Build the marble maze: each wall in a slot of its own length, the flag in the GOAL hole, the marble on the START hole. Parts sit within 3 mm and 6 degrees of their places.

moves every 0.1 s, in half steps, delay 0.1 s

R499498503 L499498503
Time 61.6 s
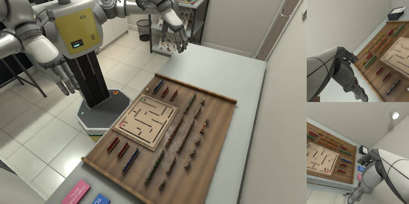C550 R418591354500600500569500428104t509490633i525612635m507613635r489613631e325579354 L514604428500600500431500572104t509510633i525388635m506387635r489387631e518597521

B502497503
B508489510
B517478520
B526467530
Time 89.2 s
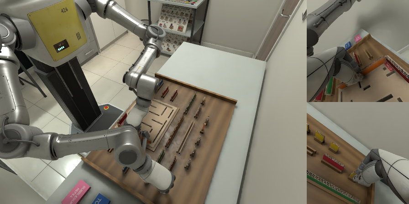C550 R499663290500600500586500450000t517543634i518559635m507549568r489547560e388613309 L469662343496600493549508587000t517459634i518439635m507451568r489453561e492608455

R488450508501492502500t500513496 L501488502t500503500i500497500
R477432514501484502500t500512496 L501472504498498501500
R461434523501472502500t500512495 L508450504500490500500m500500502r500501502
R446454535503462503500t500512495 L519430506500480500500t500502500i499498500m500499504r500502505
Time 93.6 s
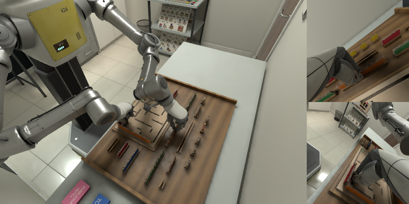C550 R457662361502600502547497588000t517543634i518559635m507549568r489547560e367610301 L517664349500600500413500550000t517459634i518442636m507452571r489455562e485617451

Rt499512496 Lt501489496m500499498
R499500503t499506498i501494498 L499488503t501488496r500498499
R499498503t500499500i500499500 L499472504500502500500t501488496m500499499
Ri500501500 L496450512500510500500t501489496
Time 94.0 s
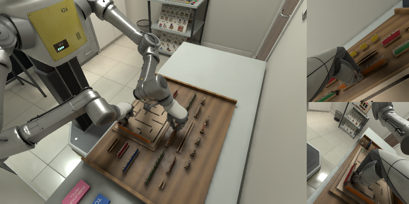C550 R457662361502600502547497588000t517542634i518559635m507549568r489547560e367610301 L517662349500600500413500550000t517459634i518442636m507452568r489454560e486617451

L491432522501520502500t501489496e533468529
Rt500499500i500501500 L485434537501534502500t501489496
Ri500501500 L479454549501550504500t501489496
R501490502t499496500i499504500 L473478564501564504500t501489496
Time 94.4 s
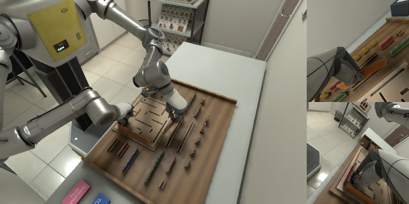C550 R457662361502600502547497588000t517540634i517561635m507549568r489547560e367610301 L515651354500600500423500564000t517459634i518442636m507451568r489453560e491612457

R499476503 L468492574504574505500t501488496
R500466500500502500500m500500502r500499503 L464498582504582505500t501488496
R501464496500508500500i500501500m500497505r500499505 L462498582502584506500t501489496
R503470484501518502500t500497500i500502500m500500506r500499506 L462500582503584508500
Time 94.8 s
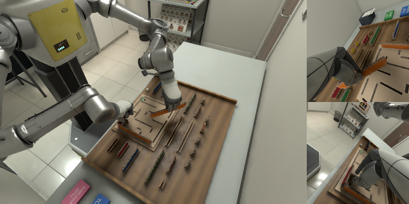C550 R457658360502600502548497588004t516537635i517565635m507548569r489546562e367608300 L508649368499600503466497594000t517459634i518442636m507451568r489453560e498608477

R507484470501530502500m500498506r500499506 L463498580503582508500
R510494454500544500500m500500507r500499505 L466498575502578506500
R510500442498558501500r500498504 L468498568502572506500
R513500430498568501500 L473498558502560506500
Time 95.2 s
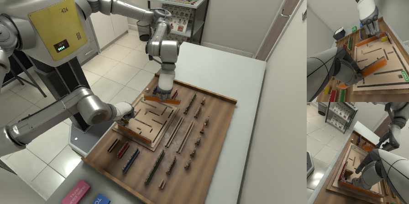C550 R459655353502600502568497573006t516534634i517567635m507546577r489545569e363607299 L501649384499600505522495598000t517459633i518442636m507451568r489453560e502600492

R515500425498576501500m499501502 L479498543502546506500
R516500421498580501500 L487504530501530504500
R518498420498580501500 L492508515503516503500
R518498420498580501500 L496508508
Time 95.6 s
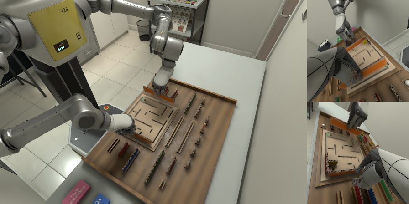C550 R462655337501600501596499529006t516534634i517567635m506547580r489544571e355611300 L498650392498600506549495587000t517459633i518442636m507451568r489453560e503597496

R518500420498580501500
R517500425498576501500 L499502503500500500500
R514498436498566501500
R511500450496554501500
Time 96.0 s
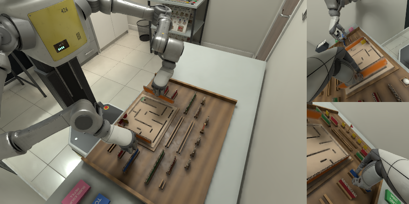C550 R466655321501600502597500475006t516534634i517567635m506547580r489544571e355618304 L497651392498600507550495587000t517459633i518442636m507451568r489453560e503597496

R508500461496542501500 L499498503
R504502475498528501500
R502506487498514501500
R499508496
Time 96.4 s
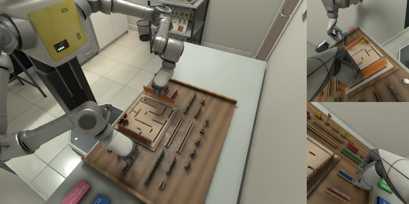C550 R467655314500600501587500451006t516534634i517567635m506547580r489544571e359622307 L497651392498600507550495587000t517459633i518442636m507451568r489453560e503597496

hold
hold
hold
R500512500 L496510501494494502500
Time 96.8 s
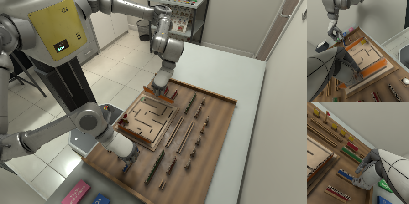C550 R467656313500600500587500450006t516534634i517567635m506547580r489544571e359623307 L497651393498600507550495587000t517459633i518442636m507451568r489453560e503597496

R500526500t501502500i500499500 L496524499491490503500e492520513
R501532502t501505500i500496500 L496530501492492503500
R501526502t501505500 L496526501
R498516501t501505500i500495500 L496522501501500497500
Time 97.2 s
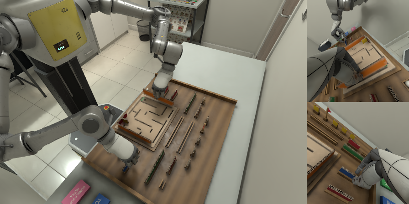C550 R467662313500600500587500450002t516537634i517564635m506547580r489544571e359625308 L497655392496600503546499589000t517459633i518442636m507451568r489453560e502600498

R498508501t501505500i501495500 L496516499505500496500
Rt501504500i501495500 L496510499
Rt500501500i500495500 L498508501
R499498503t500504498i500496498 L500506500
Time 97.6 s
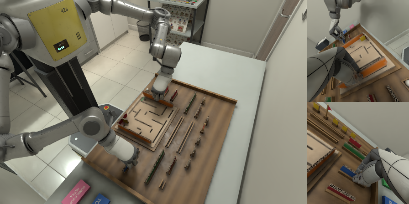C550 R467663313500600500587500450000t517541635i518560636m506547580r489544571e358626309 L496659392497600505546496589000t517459633i518442636m507451568r489453560e501602497

Rt501509496i501491496m501500497r500500498 L499502498
Rt501514495i502489495r500500497 L499500496498500501500
Rt501513496m500500496r500500497 L501500497496500501500
Rt501512496m500500497r500500497 L503502501494500502500
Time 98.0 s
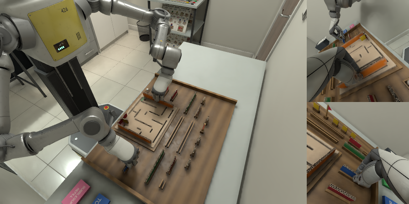C550 R467664313500600500587500450000t517542634i518559635m507547577r489544569e359626309 L497660391497600505545497589000t517459633i518442636m507451568r489453560e501602497

Rt501512496m500500497r500500497 L502504506491500503500
Rt501512496i502488496m500500497r500500497 L501508508488500502500
Rt501512496m500500497r500501497 L501510510485500501500
Rt501512496m500500497r500501497 L499508509485500499500
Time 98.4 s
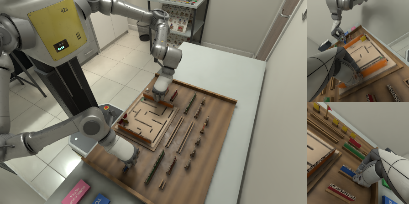C550 R467663313500600500587500450000t517543634i517559635m507548574r489544565e358626309 L497661392496600498546504589000t517459633i518442636m507451568r489453560e500604499

Rt501512496i502488495m500500497r500501497 L499508509487500500500
Rt501512496m500500497
Rt501512496m500500497r500501498
Rt501512496m500501497
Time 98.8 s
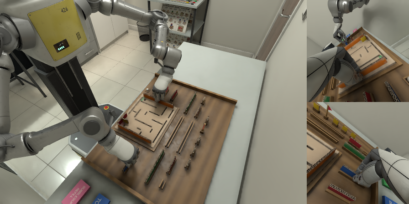C550 R467663313500600500587500450000t517542634i518559635m507548570r489545562e358626309 L497662393495599491546510588000t517459633i518442636m507451568r489453560e498607504

Rt501512496r500502499
R499496503t501512496 Lt501492498i501509496
R499480504t501512496 Lt500497499i500503499
R500462506500496500500t501512496 L497498503t500501500i500499500
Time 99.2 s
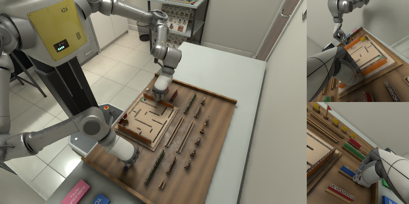C550 R467663313500600500587500450000t517542634i518559635m507549568r489547560e359626309 L497662393495599491546510588000t517459634i518442635m507451568r489453560e498607504

R503440516500486500500t501512496
R505430528501474502500t501512496 Lt500501500i500499500
R509442546503458501500t501512496 L498498501
R513466559503442503500t501512496 L498496501t500503500i500497500
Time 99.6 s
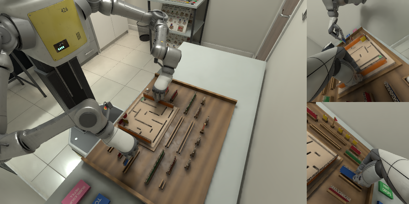C550 R468652317499600500592501462000t517542634i518559635m507549568r489547560e360621306 L497662393495600491546510588000t517461634i518440636m507451568r489453560e498607504

R516488573504430505500t501512496 L500482500
R519494580504422505500t501512496 L506464500498496501500i500497500m500500501r500501501
R520498584505418503500t501512496 L520440502500486500500t500501500i499497500m500502504r500502505
R520498586505418503500t501512496 L533430504502474499500t500502501i499497500m500503506r500503507
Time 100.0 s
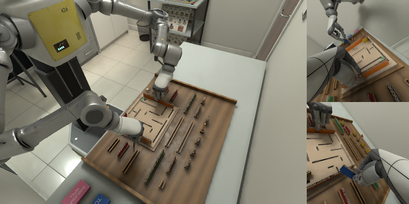C550 R472649332496600500599504511000t517542634i518559635m507549568r489547560e365614303 L498658393495599491544511589002t516463634i518437636m507451568r489454561e499606505

R519498589506418504500t501512496 L556442502503458501500t500503501i499496500m500501505r500502507
R519498587506418504500t501512496 L574466500503446501500m500500503r500501506
R518498578506424504500t501512496 L592486503504434501500m500500502
R517498570505434503500t501512496 L604494501504424501500m500500502
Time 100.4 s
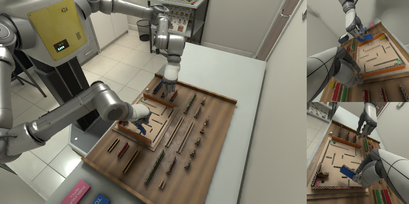C550 R476649349493600500577506563000t517542634i518559635m507549568r489547560e377608303 L511648393497600492514508599006t516466634i517433636m507453574r489456570e500601507

R512498555505448503500t501512496 L608498502504420501500m500500502r500500501
R507500540503462501500t501512496 L608500502506418500500m500500502
R503504522503478501500t501512496 L608500500506418500500m499500502
R499508511t501512496 L608498500506420498500m499500502
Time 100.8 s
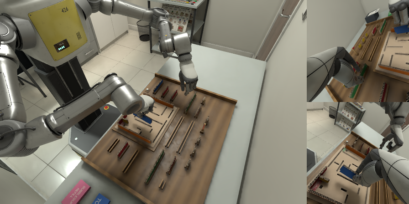C550 R479649359491600499551505586000t517542634i518559635m507549568r489547560e390606307 L533647393499600496459504591006t516466635i517433636m507453577r489456571e500604505

R499506504500498500500t501512496 L599498500506428498500m500500502
Rt501512496 L587502500506436498500m500500503
Rt501512496 L566520501504450499500
Rt501512496 L546536499503464497500m500499501
